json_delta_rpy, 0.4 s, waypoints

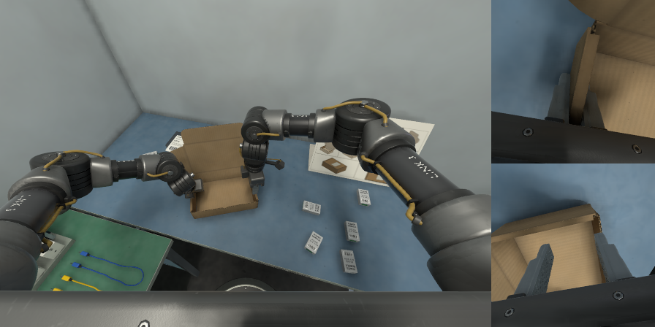R 500 -29 140, 0 0 -100, -98 -18 0, 50. L 543 233 25, 39 8 -92, 19 -98 0, 9. Base. Head 0 52. Camera 124 0 752, 62 0 -79, 0 -100 0

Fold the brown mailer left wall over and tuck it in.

{"right": {"position": {"x": 0.8, "y": 0.1, "z": -1.5}, "rotation": {"roll": 0.0, "pitch": 0.1, "yaw": 0.0}}, "left": {"position": {"x": -3.1, "y": 0.1, "z": -15.0}, "rotation": {"roll": 0.5, "pitch": -3.5, "yaw": 0.0}, "grip": 0.06}}
